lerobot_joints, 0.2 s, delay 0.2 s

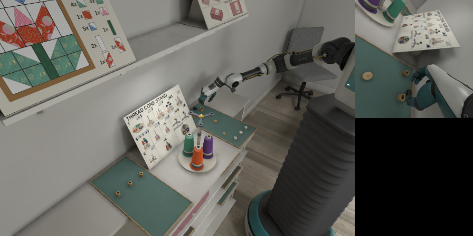R joints -11 58 84 48 -35 -11, 406 -609 107, 6 -30 -95, 99 13 3, 40, tips 15 20 124, 23 75 125, 6 74 125, -10 40 66, -21 39 59. Torso joints 458. Base. Camera 1047 504 941, -29 -74 -61, -93 36 1
{"j1.pos": -10.6, "j2.pos": 58.1, "j3.pos": 84.4, "j4.pos": 48.2, "j5.pos": -35.5, "j6.pos": -11.4, "grip.pos": 41, "thumb_x.pos": 14.9, "thumb_y.pos": 19.6, "thumb_z.pos": 124.5, "index_x.pos": 23.4, "index_y.pos": 74.6, "index_z.pos": 125.3, "middle_x.pos": 6.0, "middle_y.pos": 74.0, "middle_z.pos": 125.4, "ring_x.pos": -9.9, "ring_y.pos": 39.9, "ring_z.pos": 65.7, "little_x.pos": -21.4, "little_y.pos": 39.5, "little_z.pos": 59.3, "t1.pos": 457.6, "forward.pos": 0.0, "left.pos": 0.0, "turn_left.pos": 0.0}

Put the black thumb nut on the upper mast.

{"j1.pos": -6.6, "j2.pos": 58.7, "j3.pos": 71.0, "j4.pos": 72.5, "j5.pos": -33.3, "j6.pos": -46.9, "grip.pos": 41, "thumb_x.pos": 15.0, "thumb_y.pos": 19.5, "thumb_z.pos": 124.5, "index_x.pos": 23.4, "index_y.pos": 74.6, "index_z.pos": 125.3, "middle_x.pos": 6.0, "middle_y.pos": 74.0, "middle_z.pos": 125.4, "ring_x.pos": -9.9, "ring_y.pos": 40.0, "ring_z.pos": 65.1, "little_x.pos": -20.9, "little_y.pos": 39.3, "little_z.pos": 58.7, "t1.pos": 457.6, "forward.pos": 0.0, "left.pos": -0.1, "turn_left.pos": 0.0}
